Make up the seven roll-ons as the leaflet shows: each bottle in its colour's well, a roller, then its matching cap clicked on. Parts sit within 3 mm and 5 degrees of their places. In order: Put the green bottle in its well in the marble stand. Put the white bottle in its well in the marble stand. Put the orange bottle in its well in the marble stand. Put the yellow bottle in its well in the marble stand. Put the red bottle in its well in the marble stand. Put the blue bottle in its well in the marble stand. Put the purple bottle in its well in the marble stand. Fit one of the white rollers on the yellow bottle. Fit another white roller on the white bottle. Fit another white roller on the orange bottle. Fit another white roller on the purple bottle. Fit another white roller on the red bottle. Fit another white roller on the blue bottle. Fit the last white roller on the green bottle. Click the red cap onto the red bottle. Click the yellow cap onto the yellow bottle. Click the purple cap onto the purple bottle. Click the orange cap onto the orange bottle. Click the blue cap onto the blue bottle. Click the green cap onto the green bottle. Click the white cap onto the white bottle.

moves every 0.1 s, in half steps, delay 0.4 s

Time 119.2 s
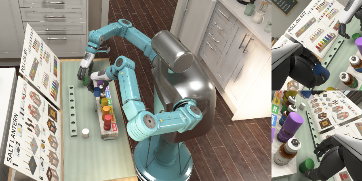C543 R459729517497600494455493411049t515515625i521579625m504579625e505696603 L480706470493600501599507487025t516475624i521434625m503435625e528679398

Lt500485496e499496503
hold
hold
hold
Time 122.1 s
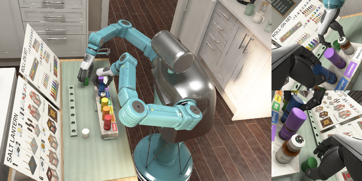C543 R459733517497600494454493411042t515518625i521575625m504576625e505697603 L484717489493600501599507487025t515474624i522434625m504434625e520680413

Rt500505500i500496500m500495500 L499496498t500510500i500488500m500489500
Rt500502500i500496500m500495500 L498478492t500509500
Rt500500499i500495500m500500499 L495460478i500494500e514480483
Rt500505499i500498500m500498499 L491456446t500502500m501498500e523486455
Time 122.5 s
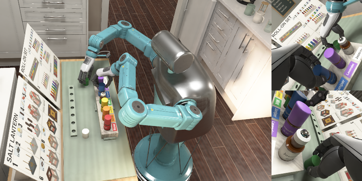C543 R459736517497600494454493411031t515524625i521570625m504570625e506699604 L484717489493600501599507487030t515476624i520431626m503431625e520681413

Rt501513497i500496499m500497499e499494498 L486464416e532498434
Rt501517496i499494498m500495499 L482476398e537508422
R500496500t501513497i499494498m500496499 L480486394e542514419
R500476500500502500500m500495498 L480494394
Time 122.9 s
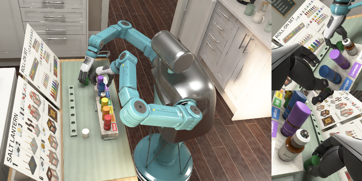C543 R459736517497600494454493411028t515524625i521566626m504568625e505699604 L483712486493600501599507487050t515485624i521421626m503421626e521679411

R501450497500506500500i500493498 L479500393
R506420490500514500500 L480506394
R514402481502522499500e493448479 L481516396
R525400463500524500500e490440469 L481530399
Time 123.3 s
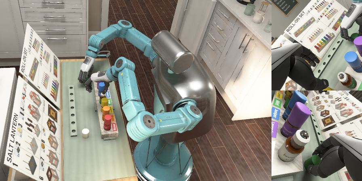C543 R459736517497600494454493411026t515527624i521567625m504568626e506698604 L479707465493600501599507487050t515486624i521421626m504421626e529680396

R535410448500524500500t501512497e487438459 L483546404
R546432431500526500500t501514497i499492498m501494499e482440446 L487566423
R556456416500526500500t501515496i499491497m501494498e479440434 L490580444
R561478409500526500500t501516496e480442422 L493576467
